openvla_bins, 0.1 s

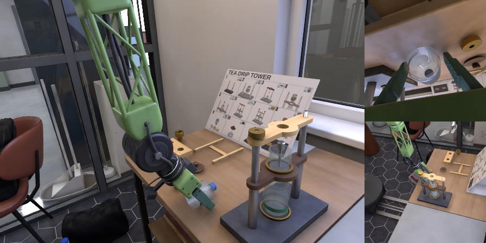R 51 207 626, 52 64 57, -53 -28 80, 80. Base. Camera 445, -8 -93 -37

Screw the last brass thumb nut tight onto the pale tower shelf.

125 125 125 128 128 128 195 128 128 128
